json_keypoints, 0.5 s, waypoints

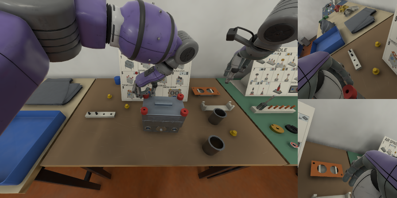R 532 -323 1043, 0 0 -100, 84 -54 0, 38, tips 15 20 124, 24 73 125, 6 73 125, -10 40 66. L 501 14 974, 2 1 -100, 5 -100 -1, 26, tips 15 -26 124, 24 -66 125, 6 -67 125, -10 -40 66. Base. Head 0 45. Camera 183 0 1264, 71 0 -71, 0 -100 0
{"right": {"points": [531.6, -322.6, 1163.4, 507.1, -307.4, 1043.3, 556.1, -338.6, 1043.4], "thumb": [14.9, 20.1, 124.2], "index": [24.1, 73.2, 125.2], "middle": [6.5, 73.2, 125.1], "ring": [-9.8, 40.3, 66.0]}, "left": {"points": [498.2, 12.1, 1094.2, 502.2, -9.1, 974.0, 500.1, 36.4, 974.5], "thumb": [15.0, -25.9, 124.4], "index": [24.0, -65.5, 125.1], "middle": [6.1, -67.3, 125.0], "ring": [-9.9, -40.1, 65.8]}, "base": [0.0, 0.0, 0.000], "head": [0.000, 0.785]}

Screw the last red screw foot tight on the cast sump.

{"right": {"points": [531.4, -322.5, 1163.5, 506.8, -307.3, 1043.4, 556.0, -338.6, 1043.5], "thumb": [14.7, 19.5, 124.3], "index": [24.1, 73.3, 125.1], "ring": [-9.8, 40.4, 65.4]}, "left": {"points": [498.9, 15.2, 1098.4, 495.2, 3.6, 978.4, 508.4, 23.7, 978.5], "thumb": [16.8, -51.2, 115.9], "index": [22.0, -54.3, 121.8], "middle": [6.2, -55.8, 121.2], "ring": [-9.9, -40.1, 62.8]}, "base": [-0.1, -0.1, 0.000], "head": [0.000, 0.783]}
